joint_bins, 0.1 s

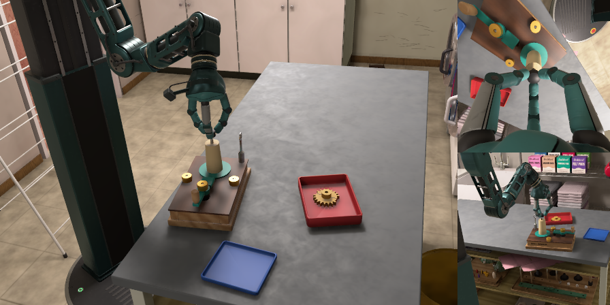R joints -15 12 107 -36 -97 -127, 465 37 175, 1 0 -100, -65 76 0, 19, tips 0 -18 152, 15 9 151, -15 9 151. Torso joints 821. Base. Camera 1246 -664 747, -61 59 -52, 73 68 -7

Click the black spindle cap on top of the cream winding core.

127 127 125 128 131 131 7 128 128 128 128 128 128 128 128 128 128 128 128 128
